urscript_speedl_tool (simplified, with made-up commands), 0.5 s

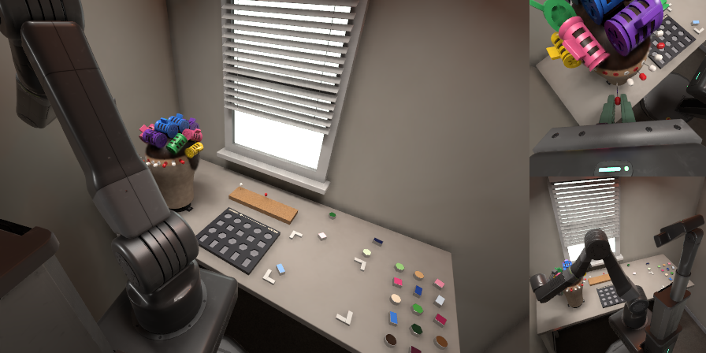R -421 416 712, 48 85 21, 40 -1 -92, 10. Base. Camera 672, 4 56 83, 100 -6 0

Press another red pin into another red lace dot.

speedl(in_tool([0.002, 0.001, 0.002, 0.00, 0.00, 0.00]), a=5)
rq_move(255)
set_base([0.000, 0.000, 0.000])
